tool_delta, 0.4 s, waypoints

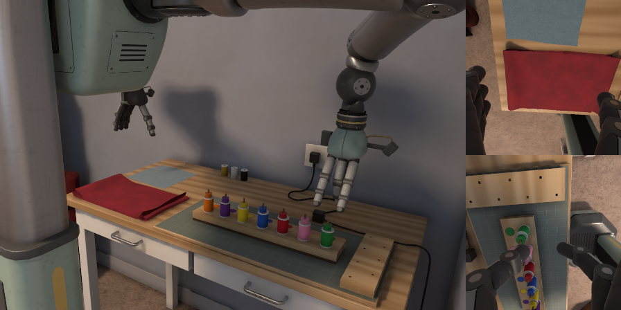R 247 301 757, 0 100 0, -52 0 -86, 32, tips 0 -26 145, 23 100 132, 0 24 147, -23 102 130. L -326 288 1270, 0 100 0, 85 0 -53, 126, tips 0 76 145, 23 -74 147, 0 -74 147, -23 -74 147. Base. Camera 501, 1 28 96, 100 -3 0

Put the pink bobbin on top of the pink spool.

R509504500500500500501t500501500i500503497m500499500r500501499 L500500500500500500500 B500500500
